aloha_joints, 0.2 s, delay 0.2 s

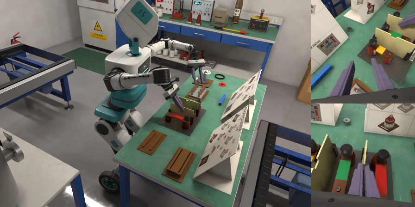R joints 112 7 -112 124 -117 87 129, 435 -32 77, 66 -11 -75, -16 -99 0, 4. L joints 80 81 -71 115 -70 58 -25, 477 247 153, 39 -57 -72, -82 -57 0, 43. Torso joints 273. Base. Camera 627 -1262 938, -25 79 -56, 94 33 6
[1.394, 1.407, -1.236, 2.003, -1.229, 1.018, -0.429, 0.34, 1.956, 0.126, -1.959, 2.164, -2.034, 1.515, 2.257, 0.03, 0.273, 0.000, 0.000, 0.000]

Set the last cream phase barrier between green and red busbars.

[1.387, 1.390, -1.268, 2.078, -1.556, 0.936, 0.025, 0.31, 1.972, 0.136, -1.939, 2.167, -2.012, 1.521, 2.242, 0.15, 0.273, 0.000, 0.000, 0.000]
